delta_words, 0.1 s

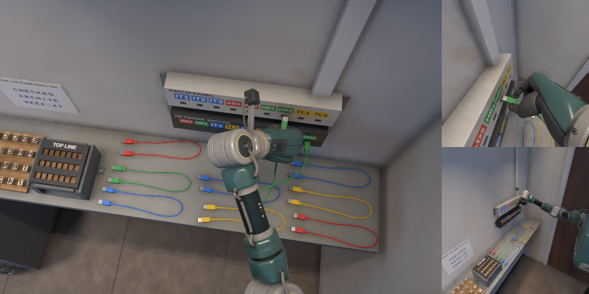R 148 890 412, 12 78 62, 98 2 -21, 2, tips 14 34 125, 16 57 126, 6 45 63, -10 43 56, -22 42 51. Base. Camera 2076, 0 93 38, 100 0 0

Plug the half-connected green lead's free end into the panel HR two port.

R down 3 away 5 tipaway 0 close 2t504518494i503483494m500499500r500500500l501500501 B500500500
